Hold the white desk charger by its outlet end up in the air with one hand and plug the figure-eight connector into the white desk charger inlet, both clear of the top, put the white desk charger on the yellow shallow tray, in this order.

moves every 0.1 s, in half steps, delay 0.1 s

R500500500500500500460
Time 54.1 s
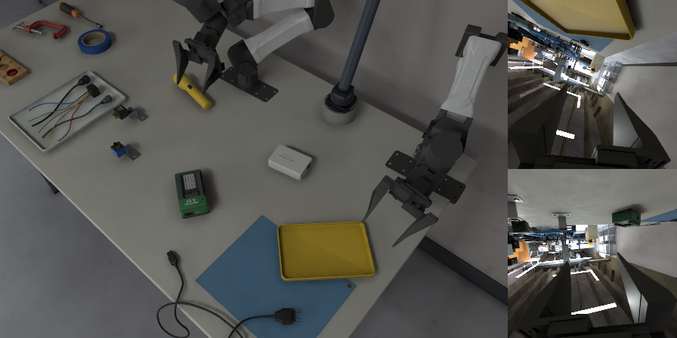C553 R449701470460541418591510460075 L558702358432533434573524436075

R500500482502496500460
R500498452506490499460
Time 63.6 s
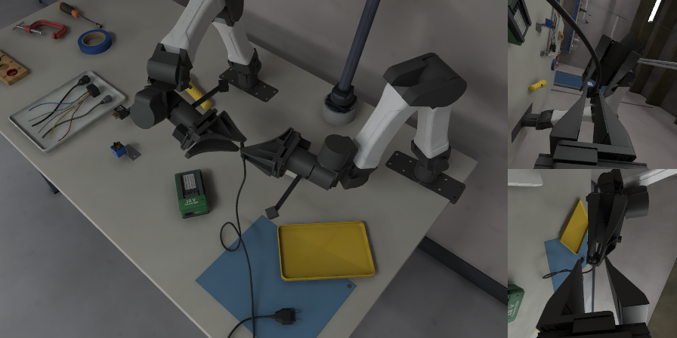C553 R487682403575542449543410489037 L489684400415486550504402480017

hold
R493484511
R477474523496498498500
R466472536492496503500 L500500500505498493500
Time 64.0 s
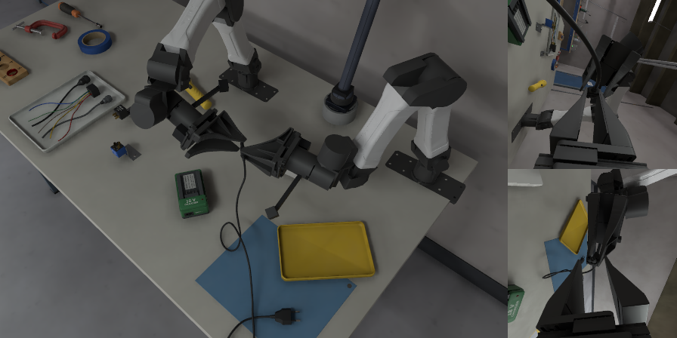C553 R487682403575542449543410489037 L489684400415486550504402480017

R467474540487490510500 L512498501512496480500
R479488543480484517538 L527494503520494467500
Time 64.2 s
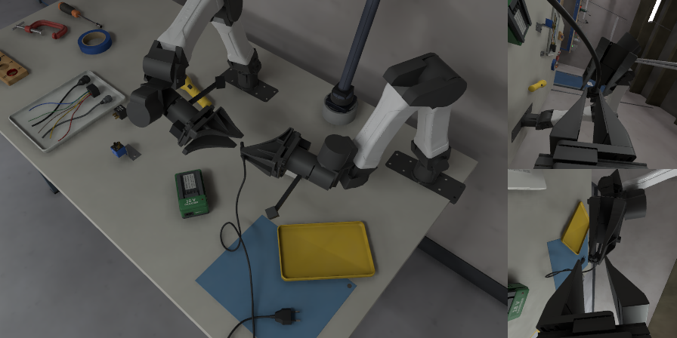C553 R485681406576542450543410489037 L489684399415487550503402479017

R494500547477480523500 L543486505525492459500
R502510548471476530500 L549488506529492454500
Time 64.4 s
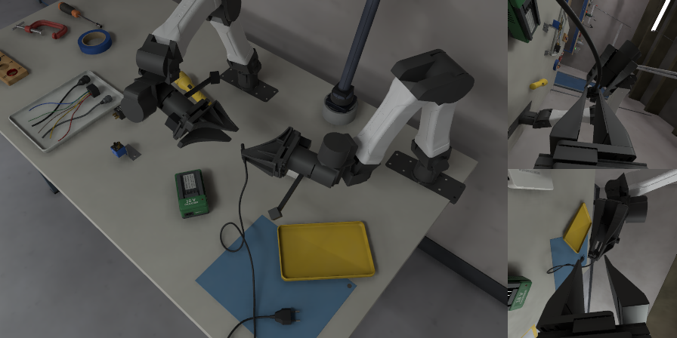C553 R483680410576543451547412495046 L490684399413492548495403474017

R511518553468472536500 L551496506528490450500
R517528554468470538500 L553502506528490446500
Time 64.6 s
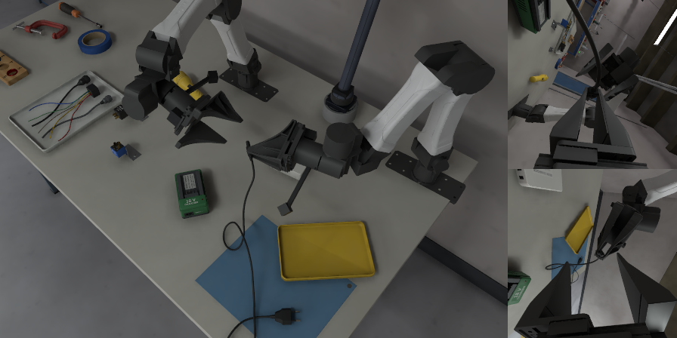C553 R483681413576545453553416505075 L493683400411500546483407467017

R523536554468468538500 L551498504526488446500
R528542551468466538500 L549490506524488449500
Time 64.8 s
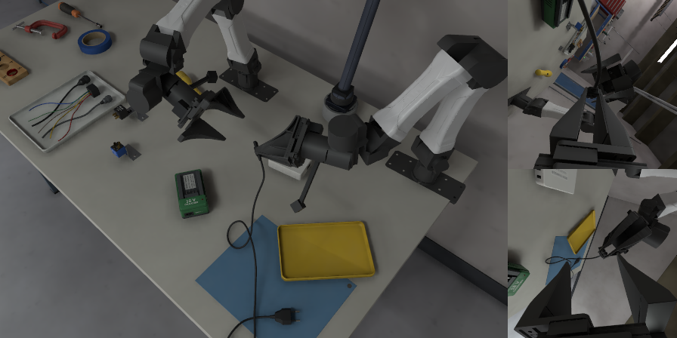C553 R484683417574549455561423517075 L498685401411511544469414459017

R532544548468466538500 L547488506522486451500
R534546544466466538500 L548492510520486449500
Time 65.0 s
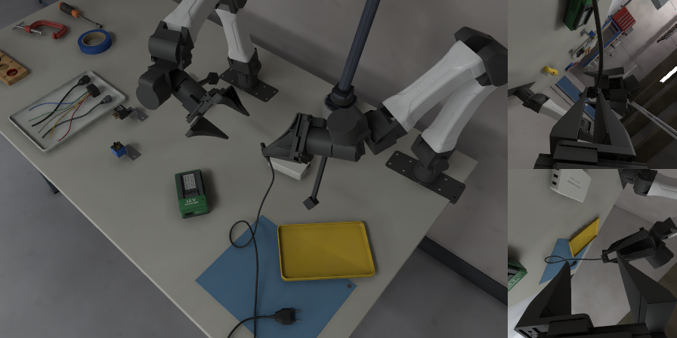C553 R486687422573553457567432530075 L502686401413523543456424452017

R535548542466464538500 L548496512520486449500
R537552538466464536500 L549500520518488447500
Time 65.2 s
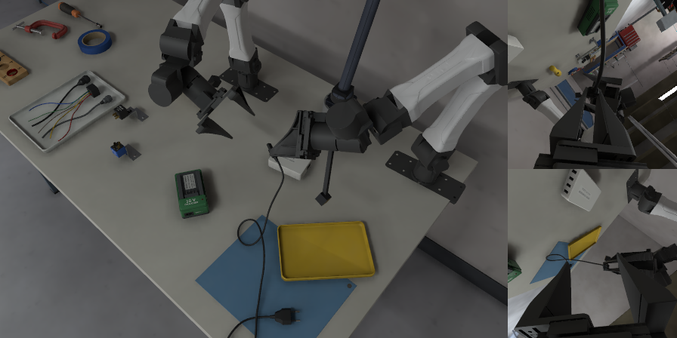C553 R489690425571557459570442542075 L506686402415534541447435446017

R537556536466464536500 L549502524516490448500
R538562532466464534500 L548504526514490446500
